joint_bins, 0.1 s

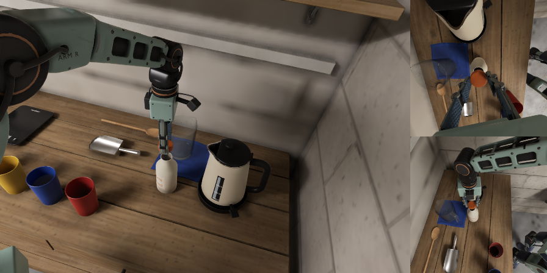R joints -30 32 2 84 -2 63 -113, 502 289 226, 1 0 -100, -56 -83 -1, 44. Torso joints 429. Camera 283 -209 764, 43 59 -68, 86 -51 10

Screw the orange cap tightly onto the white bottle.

128 128 128 128 128 128 128 63 128
